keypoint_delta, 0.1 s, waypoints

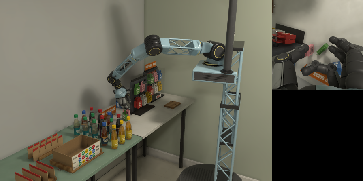R -73 950 2505, 38 90 21, -34 35 -88, 60, tips 0 -39 176, 30 43 178, 0 45 178, -30 -26 119. Base. Camera 1901, 0 31 95, 100 0 0

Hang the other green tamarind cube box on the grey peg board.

R489504497487496521504501508t500500500i500500500m500500500r500500500 B501500500
